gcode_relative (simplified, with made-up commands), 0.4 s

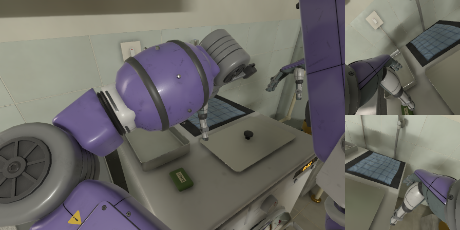R 470 -370 120, -2 28 -96, 99 -10 -5, 96, tips 15 -12 123, 21 106 124, 4 106 125, -13 107 122. L 475 56 123, 0 0 -100, -100 0 0, 96, tips 15 12 123, 21 -106 124, 4 -106 125, -13 -107 122. Base. Camera 161 283 376, 77 -42 -49, -50 -86 -5

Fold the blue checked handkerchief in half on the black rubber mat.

T1 G91 G1 X31.0 Y36.6 Z2.7 A-3.2 B0.3 C3.0 S96.0
